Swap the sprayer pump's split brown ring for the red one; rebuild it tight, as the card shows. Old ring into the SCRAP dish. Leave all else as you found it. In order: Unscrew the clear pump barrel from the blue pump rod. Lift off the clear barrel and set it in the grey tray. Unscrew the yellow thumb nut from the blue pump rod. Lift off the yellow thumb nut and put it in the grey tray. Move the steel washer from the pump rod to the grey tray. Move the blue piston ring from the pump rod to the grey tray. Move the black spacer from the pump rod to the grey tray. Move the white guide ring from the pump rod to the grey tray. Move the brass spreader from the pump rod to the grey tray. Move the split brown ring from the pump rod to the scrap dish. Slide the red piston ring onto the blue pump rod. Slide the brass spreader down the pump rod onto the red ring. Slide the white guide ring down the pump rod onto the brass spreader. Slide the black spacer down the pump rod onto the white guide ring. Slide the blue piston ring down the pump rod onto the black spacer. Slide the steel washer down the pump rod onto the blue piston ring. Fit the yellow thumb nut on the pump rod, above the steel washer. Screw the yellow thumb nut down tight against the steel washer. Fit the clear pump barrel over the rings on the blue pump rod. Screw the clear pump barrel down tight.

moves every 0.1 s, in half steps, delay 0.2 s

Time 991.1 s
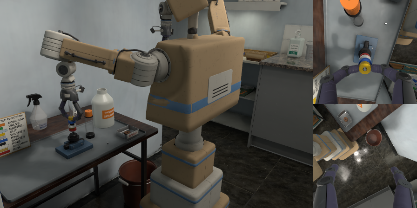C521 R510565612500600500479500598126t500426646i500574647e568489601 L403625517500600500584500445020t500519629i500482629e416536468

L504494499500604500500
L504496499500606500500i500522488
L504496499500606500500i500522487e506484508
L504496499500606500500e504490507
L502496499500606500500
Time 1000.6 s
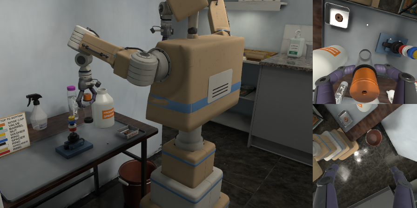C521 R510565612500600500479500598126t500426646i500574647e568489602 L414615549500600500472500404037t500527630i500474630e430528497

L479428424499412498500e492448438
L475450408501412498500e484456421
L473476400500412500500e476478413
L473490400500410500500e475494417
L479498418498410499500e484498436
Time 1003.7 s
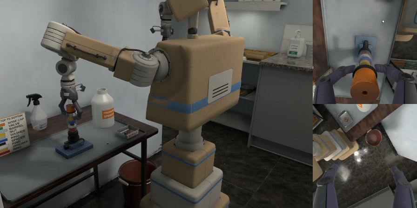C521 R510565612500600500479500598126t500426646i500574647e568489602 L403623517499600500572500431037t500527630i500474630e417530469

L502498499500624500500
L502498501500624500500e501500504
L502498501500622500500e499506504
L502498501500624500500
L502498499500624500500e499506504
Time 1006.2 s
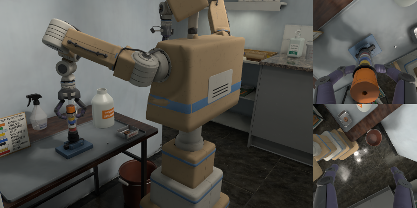C521 R510565612500600500479500598126t500426646i500574647e567489601 L404624517500600499597501523037t500527630i500474630e418528471

hold
hold
L502498499500498500500t500493497i500511496
L502496499502498499500t500498499i500504499
L502496501t500501500i500499500
L502496501500490500500t500503500i500497500
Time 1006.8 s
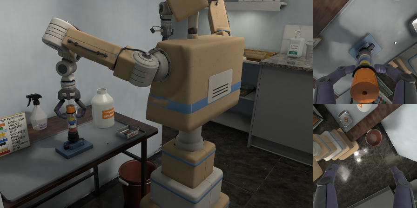C521 R510565612500600500479500598126t500426646i500574647e567489602 L404624517500600499598500521037t500527630i500474630e418528470

L502498501500450500500t500505500i500495500
L502498501500408500500t500505501i500494501
L502498499500384500500t500503501i500496501
L502496499500380500500
L502496499500376500500
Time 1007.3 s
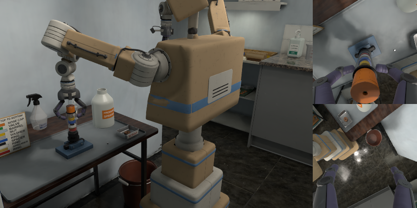C521 R510565612500600500479500598126t500426646i500574647e568489602 L404624517500600500580500560048t500533631i500468631e417530470

L502498499500378500500
L502498499500376500500
L502498499498376499500e498508506
L502496499498378499500e502498509
L502496501499376502500
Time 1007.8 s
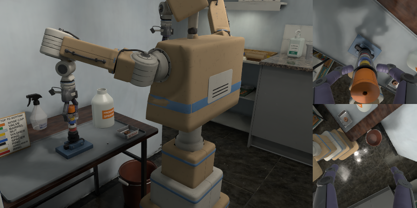C521 R510565612500600500479500598126t500426646i500574647e568489602 L404624517500600501485499599050t500533631i500467632e416535468

L502498499499376502500e501500504
L502498499500378500500
L502496499500380500500e502494507
L502498499500376500500
L502496499500378500500e502498509
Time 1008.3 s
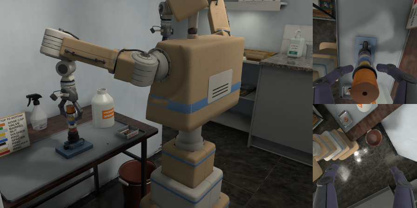C521 R510564612500600500479500598126t500426646i500574647e568489602 L403624517500600500406500533050t500533631i500467632e416535468

L502498499500376500500
L502496499500376500500e502496507
L502498499500378500500
L502496501500376500500e501498504
L502498499500378500500e501498504
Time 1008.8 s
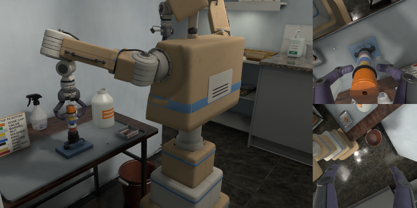C521 R510565612500600500479500598126t500426646i500574647e568489601 L403624517500600500426500432050t500533631i500467632e416534468

L502496499500378500500
L502498499500380500500e501500504
L502498499500376500500
L502496499500376500500e501498504
L502496499500378500500
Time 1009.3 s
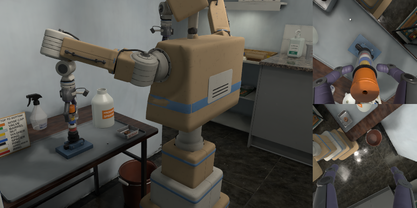C521 R510565612500600500479500598126t500426646i500574647e568489601 L403624517500600500524500403050t500533631i500467632e416535469

L502496501499388502500e499506504
L502498499500426500500
L502496501500468500500
L502498499
hold
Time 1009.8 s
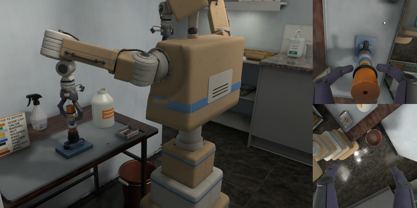C521 R510565612500600500479500598126t500426646i500574647e568489602 L403623517500600500590500456050t500533631i500467632e416536468

Lt500495499i500505499
L502496499500502500500
hold
Lt500493500i500505500
L502498499502502501500t500498500i500505500
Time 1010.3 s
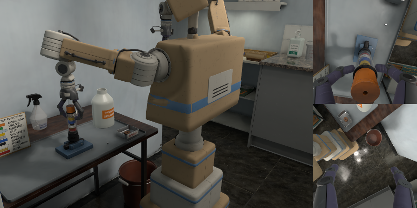C521 R510565612500600500479500598126t500426646i500574647e568489602 L404624517500600500590499456041t500529630i500471631e416536468

Li500501500
L502498501500510500500t500496498i500506497
L502498501499550502500t500492497i500511495
L502498499499592502500t500490496i500514494
L502496499500618500500e506480508
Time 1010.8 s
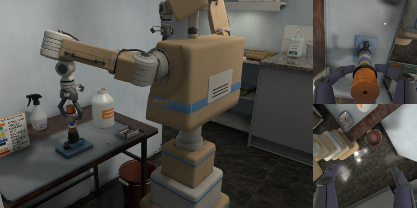C521 R510565612500600500479500598126t500426646i500574647e567489602 L404624517500600500583500444038t500527630i500473630e416535468

L502496499500622500500
L502496501500624500500
L502496499500624500500
L502496499500624500500
L502496499500624500500
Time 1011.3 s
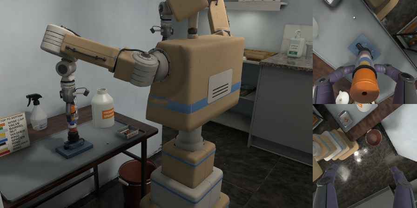C521 R510565612500600500479500598126t500426646i500574647e568489601 L403624517500600500493500400037t500527630i500473630e417531469

L502496499500622500500e499504504
L502496499500622500500
L502498499500624500500e499506504
L502496499500622500500
L502496499500624500500e499506504
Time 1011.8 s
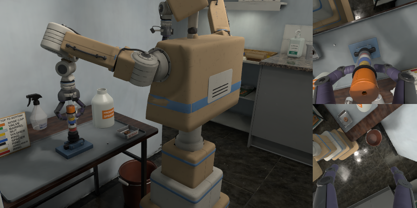C521 R510565612500600500479500598126t500426646i500574647e568489602 L403624517500600500409500459037t500526630i500473630e417531470

L502496499500622500500
L502498499500624500500e499504504
L502496499500624500500
L502496499500624500500e499504502
L502496499500622500500
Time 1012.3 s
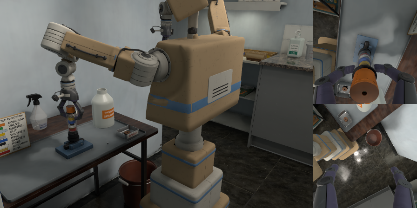C521 R510564612500600500479500598126t500426646i500574647e568489602 L404624517500600500421500561037t500526630i500473630e417531470

L502496499500622500500e499504502
L502496499500624500500
L502498499500624500500e499502502
L502498499500622500500
L502496499500622500500e499506504
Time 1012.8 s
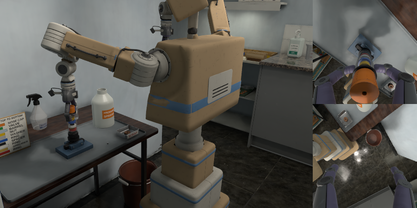C521 R510564612500600500479500598126t500426646i500574647e568489602 L404624517500600500517500599037t500526630i500473630e417531470

L501496498500622500500
L501498498500622500500
L502496499500616500500
L502496499500574500500
hold
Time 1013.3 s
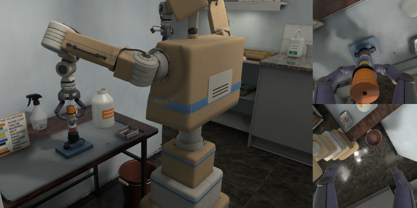C521 R510565612500600500479500598126t500426646i500574647e568489602 L404624517500600500594500534037t500527630i500473630e418529470

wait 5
L502494501
hold
hold
Lt500493497i500510496
Lt500498499i500504499
Lt500501500i500499500
L502496501500492500500t500503500i500497500
L502496499500452500500t500505500i500495500
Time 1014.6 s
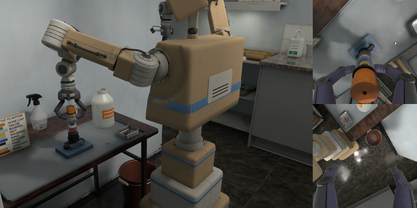C521 R510564612500600500479500598126t500426646i500574647e568489602 L404624517500600500598500521038t500527630i500473631e418529471

L502496499500408500500t500505501i500495501
L502498499500382500500i500497501
L502498499500378500500
L502498499500378500500
L502498499499376502500
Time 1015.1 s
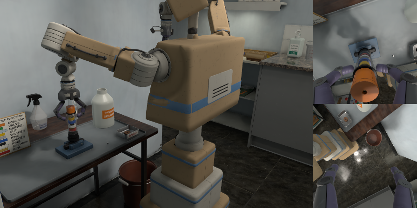C521 R510565612500600500479500598126t500426646i500574647e568489602 L404624518500600500566500575049t500533631i500467632e417532469

L502498499500378500500
L502498499500376500500e500502506
L502498499500376500500
L502496499499378502500e502498509
L502498499500378500500
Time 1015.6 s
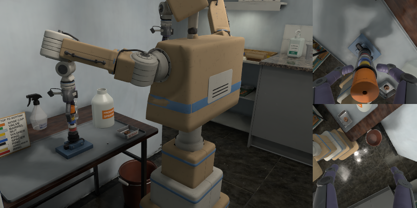C521 R510564612500600500479500598126t500426646i500574647e568489602 L403624517500600500464500593050t500534631i500467632e416535468

L502496499500378500500e502496507
L502498499500376500500
L502496499500378500500e501500504
L502498499500378500500e501498504
L502496499500376500500
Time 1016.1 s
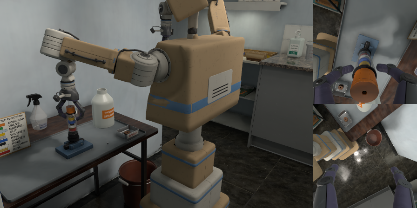C521 R510565612500600500479500598126t500426646i500574647e568489601 L404624517500600500401500513050t500534631i500467632e416535468

L504496501500378500500e500502506
L502498499500380500500
L502496499500380500500e502494507
L502498499500378500500
L502496501500376500500e502494507
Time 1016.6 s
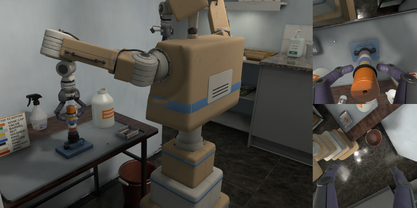C521 R510565612500600500479500598126t500426646i500574647e568489602 L404624517500600500441500419050t500534631i500467632e416535468

L502498499500378500500
L502496499500380500500e501500504
L502498499500380500500e501500504
L502496499500376500500
L502498499500382500500
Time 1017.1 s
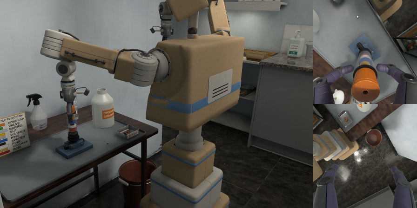C521 R510565612500600500479500598126t500426646i500574647e568489602 L404624517500600500543500410050t500534631i500467632e416535469

L502498499500424500500
hold
hold
hold
Lt500495499i500505499
